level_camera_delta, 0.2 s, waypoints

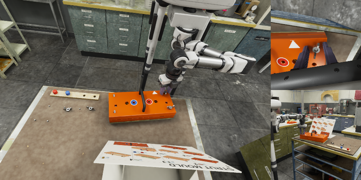R 220 551 473, 0 100 0, 94 0 34, 36. Base. Camera 649, 7 76 65, 100 -10 0

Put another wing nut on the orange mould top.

R500500500500501500514 B500500500
